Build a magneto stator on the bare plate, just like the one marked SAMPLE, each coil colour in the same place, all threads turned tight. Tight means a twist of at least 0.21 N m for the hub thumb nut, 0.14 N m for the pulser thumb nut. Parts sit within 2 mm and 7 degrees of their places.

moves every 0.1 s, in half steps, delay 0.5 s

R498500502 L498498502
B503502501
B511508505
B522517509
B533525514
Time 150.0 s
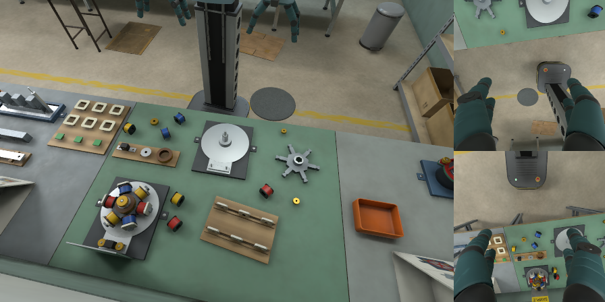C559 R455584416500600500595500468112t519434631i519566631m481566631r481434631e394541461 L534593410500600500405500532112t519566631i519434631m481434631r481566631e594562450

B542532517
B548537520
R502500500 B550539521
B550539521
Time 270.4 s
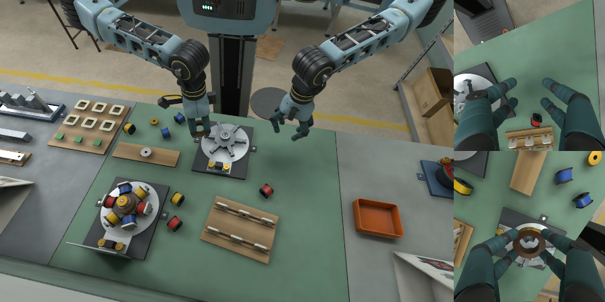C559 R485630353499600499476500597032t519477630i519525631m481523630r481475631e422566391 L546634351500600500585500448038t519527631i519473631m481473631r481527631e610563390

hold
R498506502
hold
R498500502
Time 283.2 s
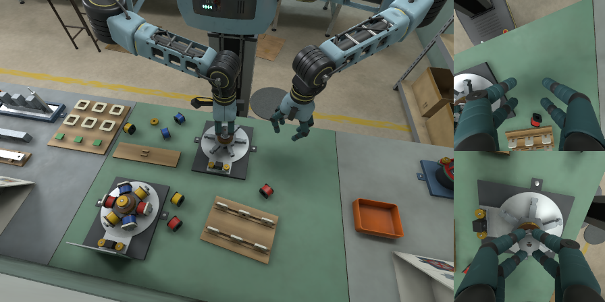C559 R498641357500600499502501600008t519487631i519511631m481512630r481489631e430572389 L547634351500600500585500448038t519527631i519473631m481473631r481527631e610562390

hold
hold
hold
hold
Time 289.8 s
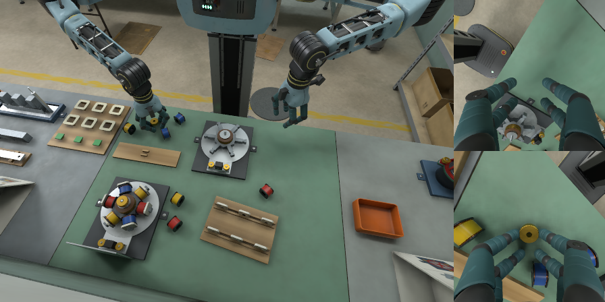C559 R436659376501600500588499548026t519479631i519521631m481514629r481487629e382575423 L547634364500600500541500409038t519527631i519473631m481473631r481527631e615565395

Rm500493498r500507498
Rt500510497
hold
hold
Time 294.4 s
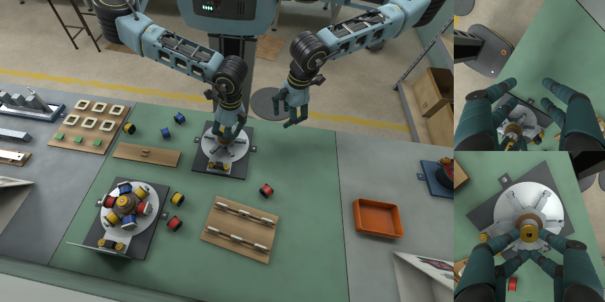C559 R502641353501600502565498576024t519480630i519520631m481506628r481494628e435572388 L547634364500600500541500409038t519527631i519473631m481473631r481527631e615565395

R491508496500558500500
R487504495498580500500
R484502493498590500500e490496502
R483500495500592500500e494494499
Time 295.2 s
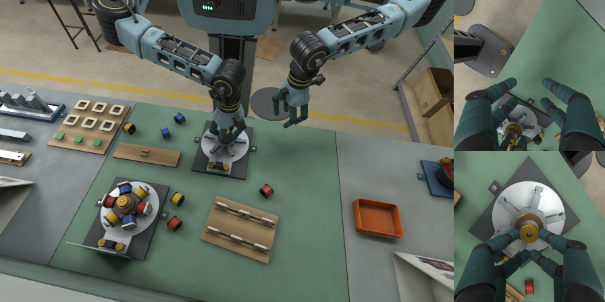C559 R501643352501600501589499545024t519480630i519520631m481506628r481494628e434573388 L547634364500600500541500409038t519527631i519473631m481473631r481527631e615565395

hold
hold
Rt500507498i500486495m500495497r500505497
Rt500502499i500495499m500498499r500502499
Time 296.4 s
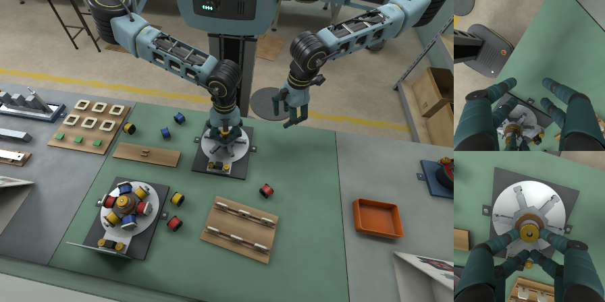C559 R499643351501600501600499505029t519478630i519523631m481509628r481492628e433572388 L547634364500600500541500409038t519527631i519473631m481473631r481527631e615565395

R497488525456432493500t500505500i500495500m500498501r500502501
R506488491458430492500t500506499i500491498m500492498r500508498
R520492447474448495500t500503500i500499500m500497500r500503500
R535496444t500506498i500488496m500491497r500509497e543502491
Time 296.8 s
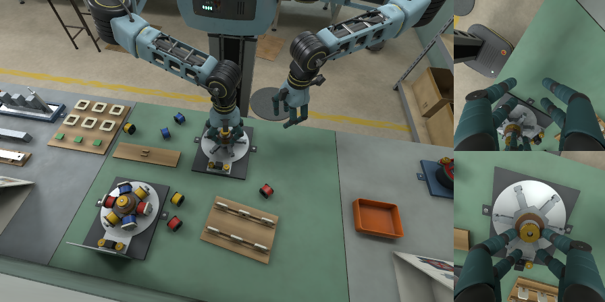C559 R499643351501600500600499506035t519475631i519526631m481522631r481478631e433572388 L547634364500600500541500409038t519527631i519473631m481473631r481527631e615565395

R539500480t500511496i500477492m500483493r500517493
R509500553t500499500i500499500m500502501r500498501
R468498605t500495502m500508503r500492503
R439496592i500510504
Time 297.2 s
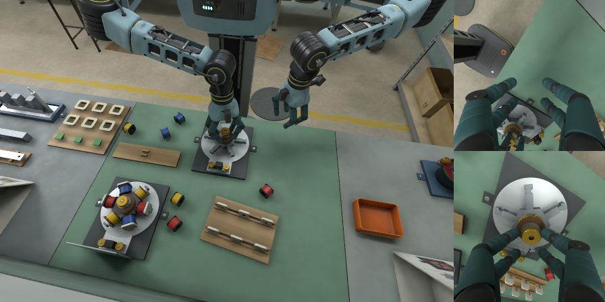C559 R499642352508598482593500537029t519479631i519524631m481520630r481481630e427570389 L547634364500600500541500409038t519527631i519473631m481473631r481527631e615565395

R440500547
R481500459502500500500t500503499i500498500m500498500r500502500
R529502400t500501500i500501500m500501500r500499500
R557502411
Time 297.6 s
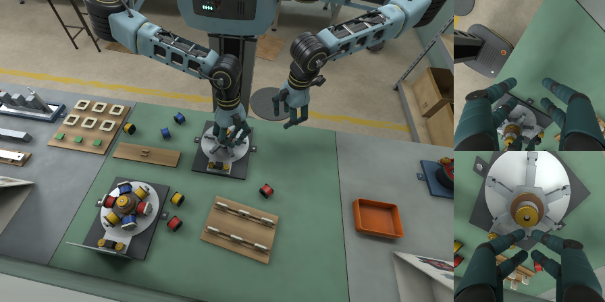C559 R504642350509598480590501544015t519482630i519513628m481513628r481487628e427569389 L547634363500600500541500409038t519527631i519473631m481473631r481527631e615565395

R555500458e564502485
R516500546i500495499
R469498606
R440496594
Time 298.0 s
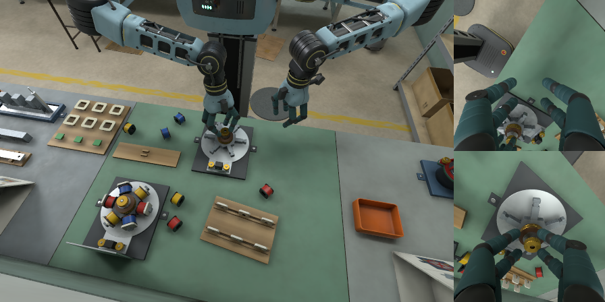C559 R497642355510598480590500544025t519479631i519520631m481519631r481481631e424570390 L546634364500600499541499409038t519527631i519473631m481473631r481527631e615565396

R442498545
R483498457
R528502398
R558502413
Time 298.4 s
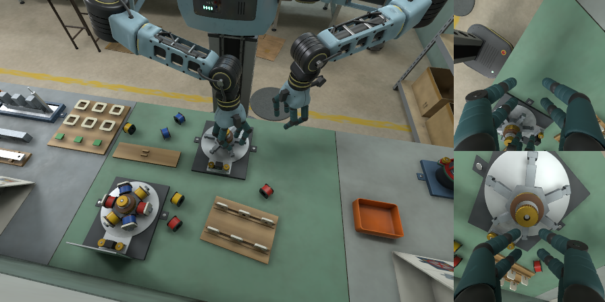C559 R504642348509598481590500544026t519479631i519521631m481521631r481480631e431570389 L547635363500600500541500409038t519527631i519473631m481473631r481527631e615565395

R553500460
R514500548e500490498
R468498605e445478511
R439496592e426478519
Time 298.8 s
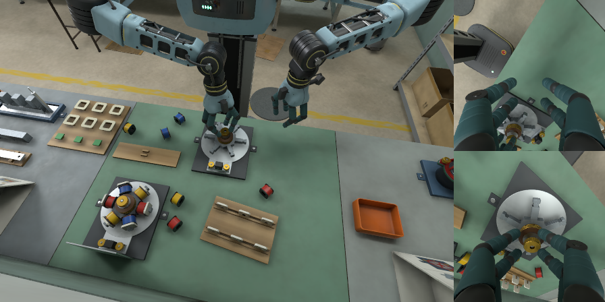C559 R496641357510597480590500544025t519479631i519521631m481521631r481479631e421568391 L546634364500600499541499409038t519527631i519473631m481473631r481527631e615565396

R442498545 Le498500498
R483500457
R530500400
R558502413
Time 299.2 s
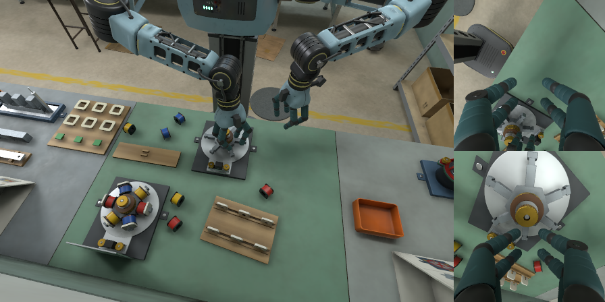C559 R504642348509598481590500544026t519479631i519521631m481521631r481479631e430570389 L547635363500600500541500409038t519527631i519473631m481473631r481527631e615565395

R555500460
R514500548i500495499
R469498606i500498500e445482511
R437496593e426478517 Le498500498
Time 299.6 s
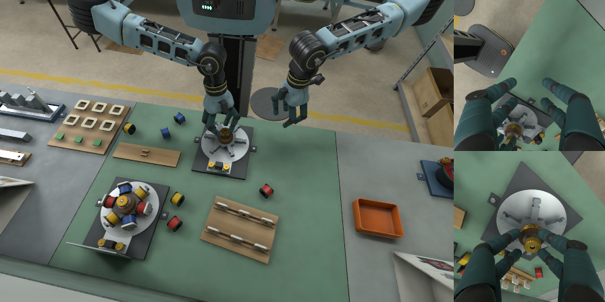C559 R497642355510598481590500544026t519479631i519522631m481521631r481479631e424569390 L546634364500600499541499409038t519527631i519473631m481473631r481527631e615564395

R442500545
R483500457
R530500400
R558502413
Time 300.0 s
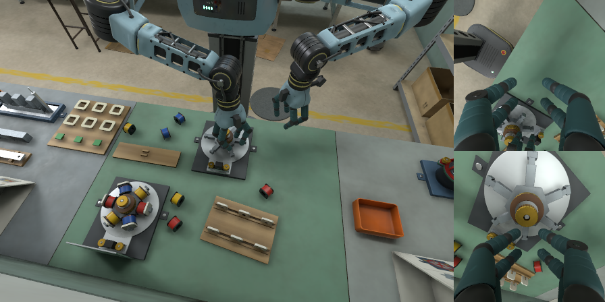C559 R504642350509598481590500544026t519479631i519521631m481521631r481479631e427569389 L547635363500600500541500409038t519527631i519473631m481473631r481527631e615564395

R555500460
R514500548i500495499
R470496604e449480510
R450496586 Le498500498
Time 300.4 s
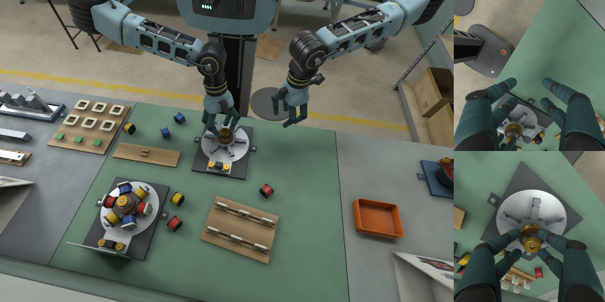C559 R497642355510598481590500544026t519479631i519522631m481521631r481479631e424569390 L546634364500600499541499409038t519527631i519473631m481473631r481527631e615564395

R459500539e461490510
R479502498t500504499
Rt500501500
hold
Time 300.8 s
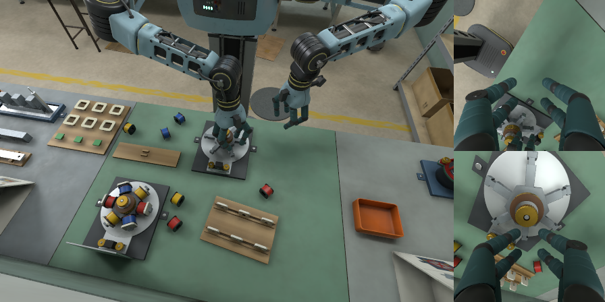C559 R504642348509598481590500544025t519479631i519521631m481521631r481479631e431570389 L547635363500600500541500409038t519527631i519473631m481473631r481527631e615564395

hold
R496498503
hold
R505498476
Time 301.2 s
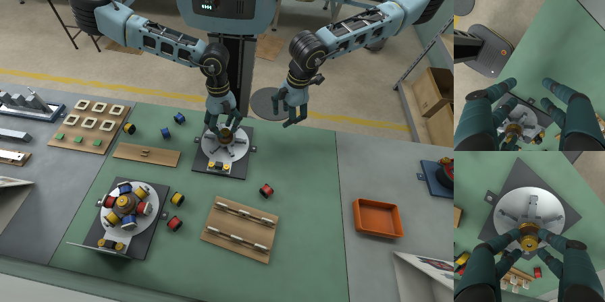C559 R498642357510598480590500544025t519480631i519520631m481521631r481479631e422568391 L547634364500600500541500409038t519527631i519473631m481473631r481527631e615564395

R519498435
R535498423
R544498448498500500500
R528500515
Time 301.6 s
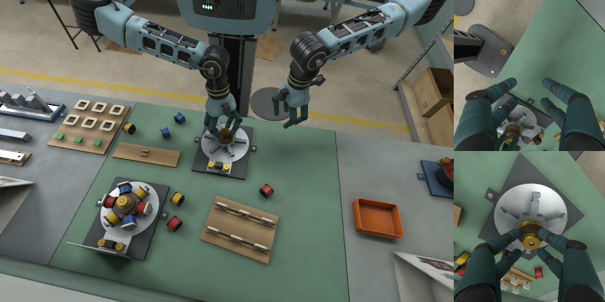C559 R498642356510598481590500544025t519479631i519520631m481521631r481479631e422568391 L547634364500600500541500409038t519527631i519473631m481473631r481527631e615564395

R488498588e467482507 Le498500498
R452496606
R433498573
R461498500t500506498
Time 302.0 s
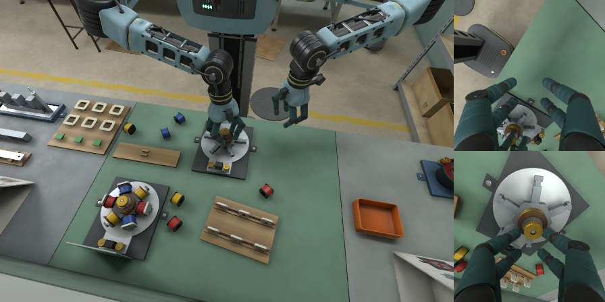C559 R501642348509598481590500544027t519479631i519523632m481521631r481479631e430570389 L547634364500600500541500409038t519527631i519473631m481473631r481527631e614564395

R508502419t500502499
R547502399
R562500434i500499500
R536500505t500499500i500491498e531500494
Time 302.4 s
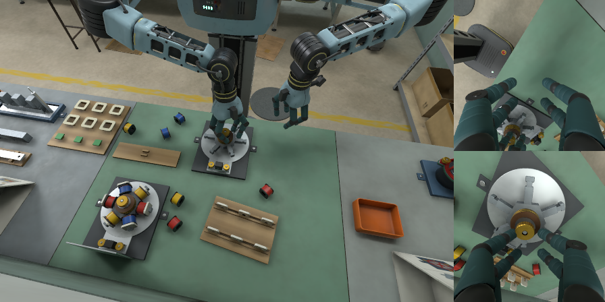C559 R499642357509597480590501544027t518477632i519520631m481521631r481479631e422567391 L547634363500600500541500409038t519527631i519473631m481473631r481527631e614564395

R489498586i500497499e468482504 Le500504500
R450496606e432476516
R433500573e430486518
R461498500t501506499e473496508
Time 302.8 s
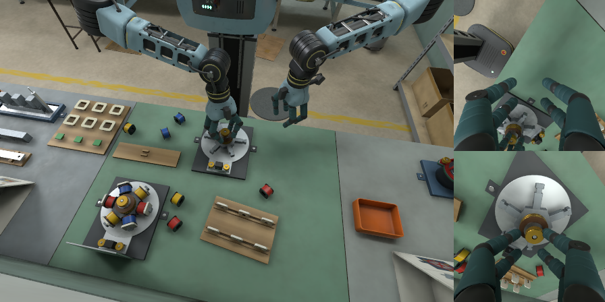C559 R501642348509598481590500544029t519480631i519525632m481521631r481479631e430570389 L547634364500600499541500409038t519527631i519473631m481473631r481527631e614564395

R508500419t500502500
R547502399
R564500434
R538500505i500491499
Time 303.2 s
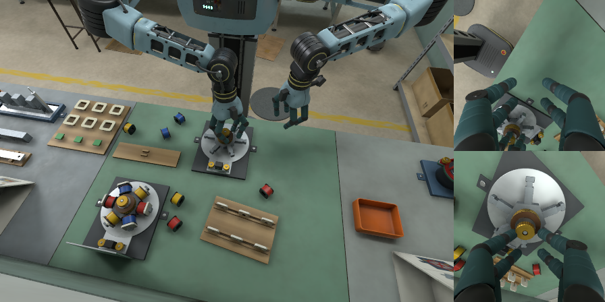C559 R499642358509597480590501544027t518477631i519520631m481521631r481479631e422567391 L547634363500600500541500409038t519527631i519473631m481473631r481527631e615564395

R491498586i500496500
R450496606i500499500e430478516
R433498573e428482519
R461498500t501506499e473494508
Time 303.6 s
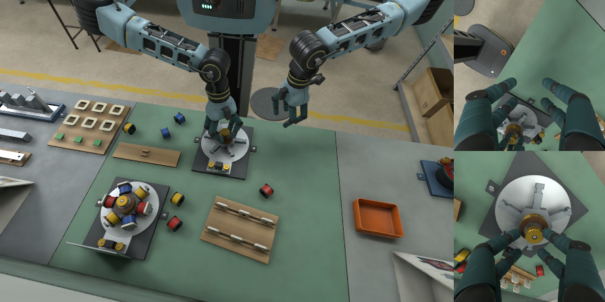C559 R499642350509598481590500544032t519480631i519528632m481521631r481479631e426568390 L547634364500600499541499409038t519527631i519473631m481473631r481527631e615564395

R508502419e533512491
R547502399t500501500
R562500434t500499500
R536500505t500499500i500491498
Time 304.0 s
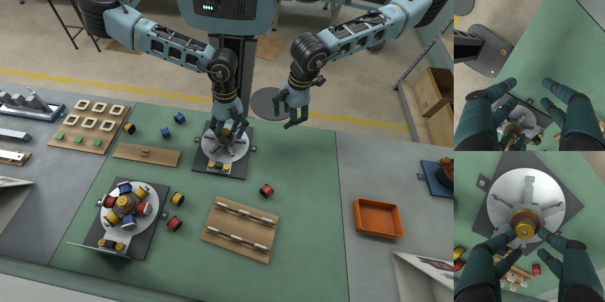C559 R499642357509597480590501544027t518477632i519520631m481521631r481479631e422567391 L546634363500600500541500409038t519527631i519473631m481473631r481527631e615564395

R491498586i500497499
R450496606i500499500
R433498573e430482518
R461498500t501506499
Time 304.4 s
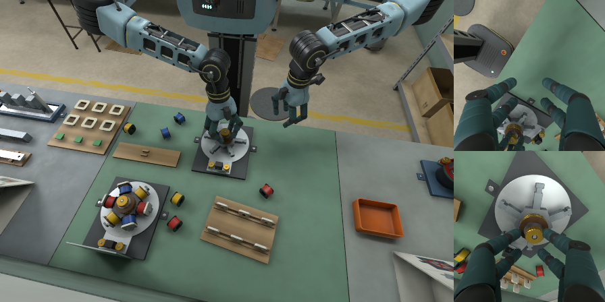C559 R501642348509598481590500544029t519480631i519526632m481521631r481479631e430569389 L547634364500600500541500409038t519527631i519473631m481473631r481527631e615565395

R508500419
R547500399t500501500
R562500434
R536502505i500491498
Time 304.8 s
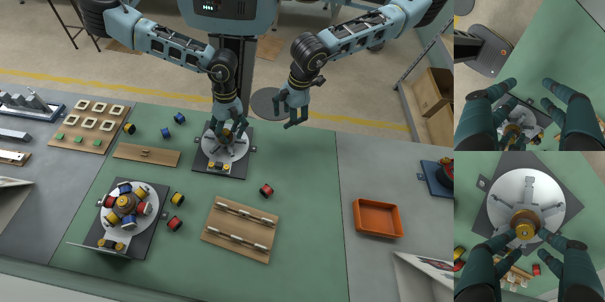C559 R501643355509598480590501544030t518474632i519521631m481521631r481479631e426568390 L547634363500600500541500409038t519527631i519473631m481473631r481527631e615564395

R491498586i500496499e471484506
R452496606i500499500e432476516
R435498573e430480518
R461500500
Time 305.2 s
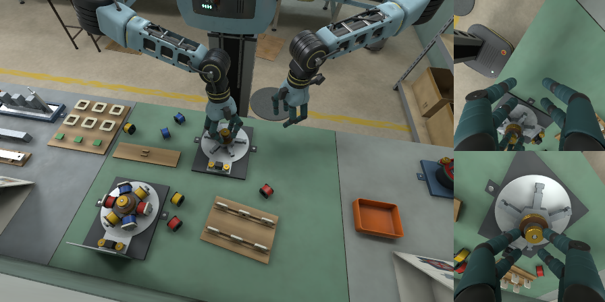C559 R501642348509598481590500544029t519480631i519526632m481521631r481479631e430569389 L547634364500600500541500409038t519527631i519473631m481473631r481527631e615564395

R508500419
R547500399
R562500434
R536500505i500491498
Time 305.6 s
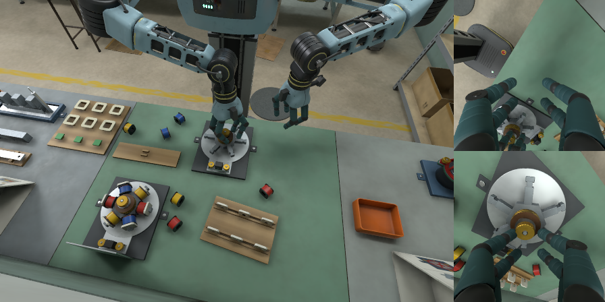C559 R501642355509598480590501544029t518474632i519520631m481521631r481479631e426567390 L547634363500600500541500409038t519527631i519473631m481473631r481527631e614564395

R489498586i500497499e471484506
R457496601e438474515
R453498561 Le498500498
R468500515
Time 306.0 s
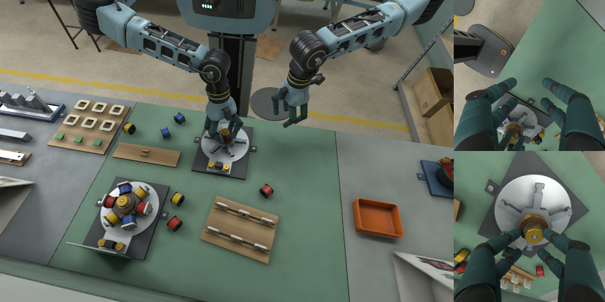C559 R499642350510598481590500544032t519480631i519528632m481521631r481479631e426568389 L547634364500600499541499409038t519527631i519473631m481473631r481527631e615564395

hold
hold
hold
hold
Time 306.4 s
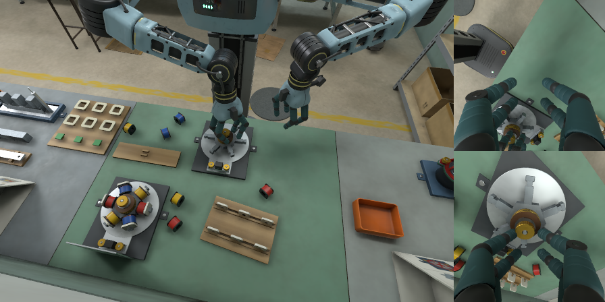C559 R501643355509598480590501544030t518474632i519520631m481521631r481479631e426567390 L547634363500600500541500409038t519527631i519473631m481473631r481527631e615564395

hold
R498498502
hold
R500498500
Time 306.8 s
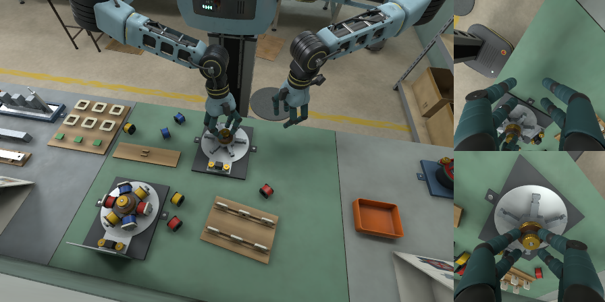C559 R497643357509598480590500544024t519480631i519520631m481521631r481479631e423566391 L547634363500600500541500409038t519527631i519473631m481473631r481527631e615564395

R500498502
R500498502
hold
hold
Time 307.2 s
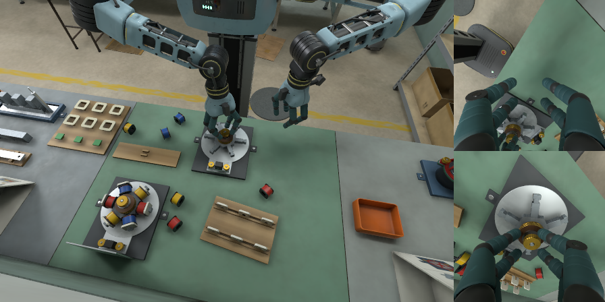C559 R497643357509598480590500544024t519480631i519520631m481521631r481479631e423566391 L547634364500600500541500409038t519527631i519473631m481473631r481527631e615564395

R513500456
R530502418
R544502428
R544500475i500494499
R511500553
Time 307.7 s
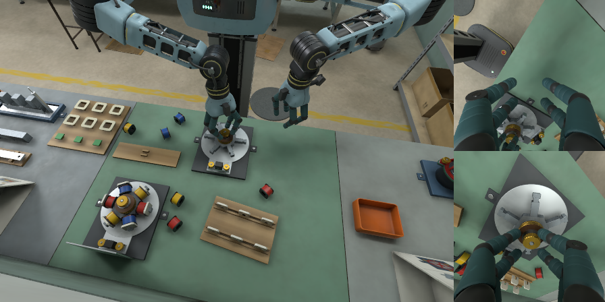C559 R498642357509598480590500544024t519480631i519520631m481521631r481479631e423566390 L547634364500600500541500409038t519527631i519473631m481473631r481527631e615564395

R468498605i500499500
R439496590
R440500547
R481498459e500502500
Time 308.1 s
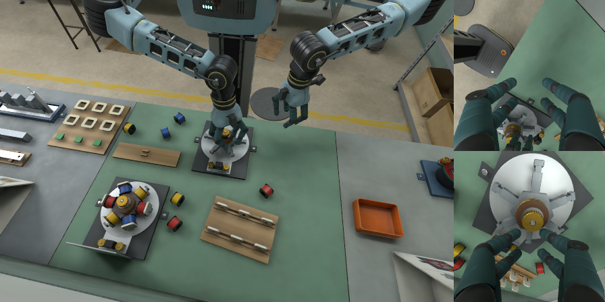C559 R504643346509598481590500544026t519480631i519522631m481521631r481479631e431569389 L547634363500600500541500409038t519527631i519473631m481473631r481527631e615564395

R529500400e556512486
R558500413
R555498460
R516500548i500495499
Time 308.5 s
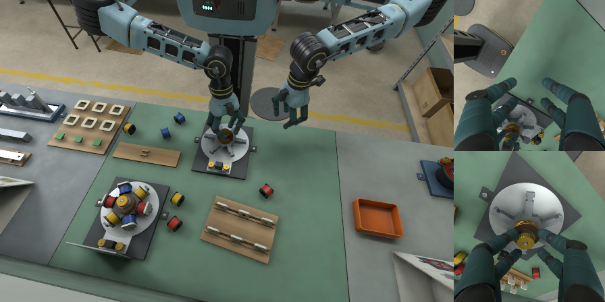C559 R497643359510597479590500544025t519479631i519521631m481521631r481479631e422567391 L546634364500600500541500409038t519527631i519473631m481473631r481527631e615564395

R472498602500500500500t500495500i500503500m500504500r500496500
R457498578511496506500
R473504528525488513500
R498502480530476516500r500498500
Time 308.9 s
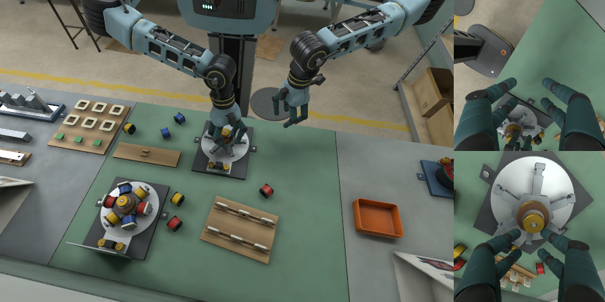C559 R502643347509598481590500544027t519480631i519523632m481521631r481479631e429568389 L547634364500600500541500409038t519527631i519473631m481473631r481527631e615564395

R514506467528462517500
R516504478519458512500
R511500492509460506500t500507500i500493500m500494500r500506500e536504495
R504498501505474503500t500513500i500487500m500488500r500512500
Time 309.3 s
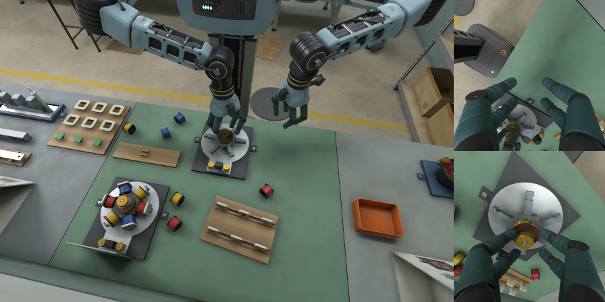C559 R499643358507599485589501546034t519474631i519524631m481524631r481476631e426567389 L546634364500600499541499409038t519527631i519473631m481473631r481527631e615564395

Rt500512500m500488500r500512500
R500498502500496500500t500505497i500492496m500494497r500506497
R500500502t500513493i500478489m500485492r500515492
Rt500521489i500467481m500476485r500524485
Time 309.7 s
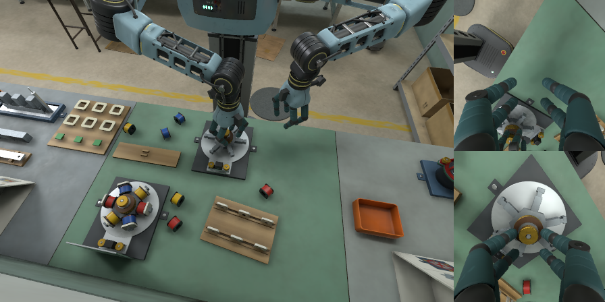C559 R502644353501600499578500562034t519475631i519525631m481525631r481475631e434570388 L547634363500600500541500409038t519527631i519473631m481473631r481527631e615564395

R496498503498506500500t500522489
R494496499500532500500t500525489i500466481m500482489r500518489
R489496496500564500500m500482490r500518490
R485496495500590500500
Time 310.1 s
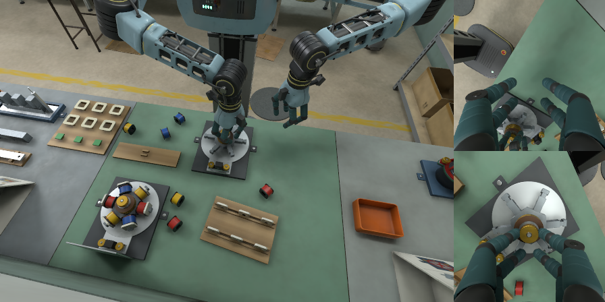C559 R502644353500600500573500569023t519480631i519519631m481511628r481489628e436570388 L547634364500600500541500409038t519527631i519473631m481473631r481527631e615564395

R485496497500596500500e494496499
R487498498500572500500e500492500
Re500494500
hold
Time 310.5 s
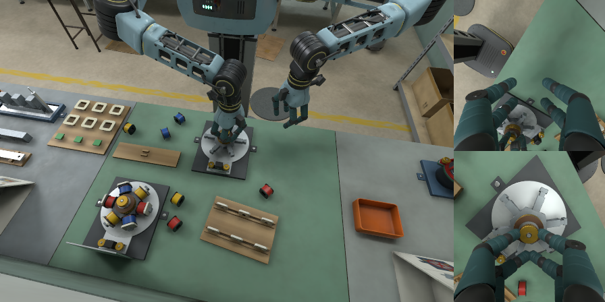C559 R501644353500600500579500562022t519481630i519519631m481505625r481495625e436570388 L547634364500600500541500409038t519527631i519473631m481473631r481527631e615564395

hold
hold
hold
hold
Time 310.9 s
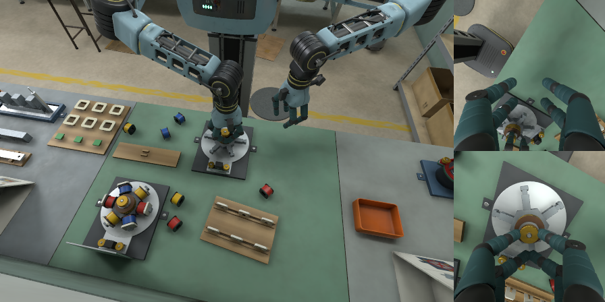C559 R499644352500600500598500520022t518481630i519519631m481505626r481495626e435569388 L547634364500600500541500409038t519527631i519473631m481473631r481527631e615564395

hold
R496496503
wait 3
Rt500512496i500481492m500491495r500509495
Rt500499500i500499500m500499500r500500499
Rt500498500i500502500m500502500r500498500
R498498502t500496500i500503500m500504500r500496500
Rt500493500i500506499m500512502r500488502
Rt501493500i500506499m500515503r500485503
Rt501497501i500504500m500514504r500486504
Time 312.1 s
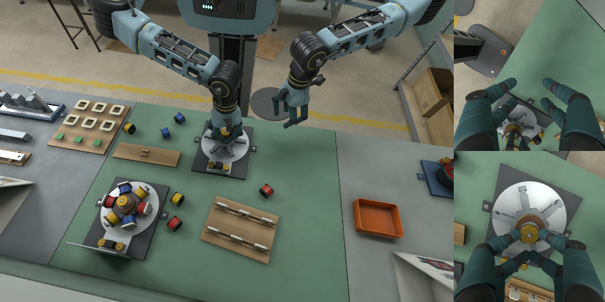C559 R499644352500600500599500517023t518481630i519520631m481506626r481494626e434569388 L547634364500600500541500409038t519527631i519473631m481473631r481527631e615564395

Ri500501501m500510503r500490503
R501498504500482500500i500500501m500506502
R506498507500452500500i500499500m500504501
R510500508500422500500
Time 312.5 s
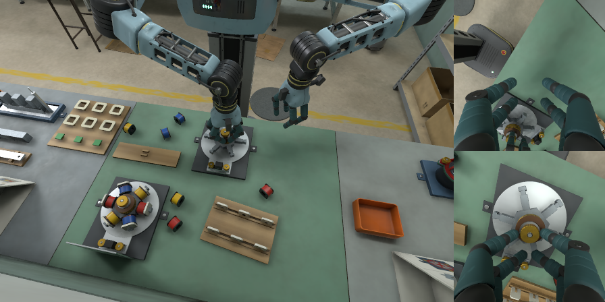C559 R499644352500600500599500516036t518473630i519526631m481516628r481484628e434569388 L547634364500600500541500409038t519527631i519473631m481473631r481527631e615564395

R512500510500404500500r500498500
R512498508498414500500m500501500e510500498
R507498507498446500500r500499500
hold
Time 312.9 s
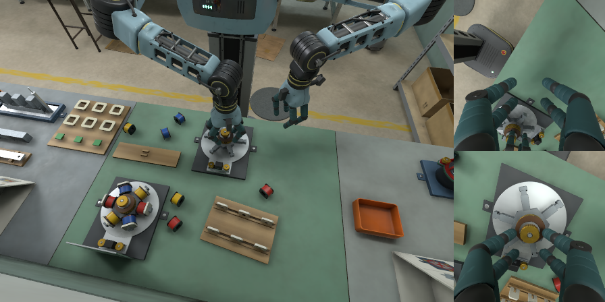C559 R499644352500600500597500525038t519473631i519528632m481525631r481475631e434569388 L547634364500600500541500409038t519527631i519473631m481473631r481527631e615564395

R499498504500492500500
hold
hold
hold
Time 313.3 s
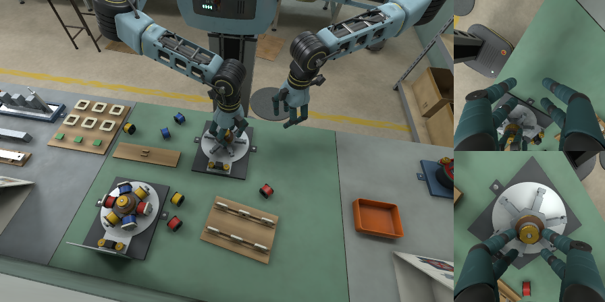C559 R501644353500600500577500564037t519473631i519527631m481526631r481473631e435570388 L547634364500600500541500409038t519527631i519473631m481473631r481527631e615564395

R500500500
R500500500500502500500t500507500i500494500m500494500r500506500
Rt500513500i500488500m500488500r500512500
Rt500513500i500488500m500488500r500512500
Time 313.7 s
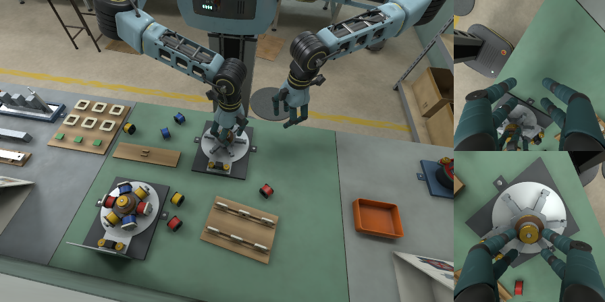C559 R502644354500600500572500569037t519473631i519527631m481527631r481473631e436569388 L547634364500600500541500409038t519527631i519473631m481473631r481527631e615564395

Rt500502499i500497500m500497500r500503500
Rt500509495i500486494m500490495r500509495
Rt500518491i500473487m500479489r500520489
R498500502500506498500t500524488i500466481m500472483r500527484
R494498499500534498500t500523489i500468482m500481488r500519489
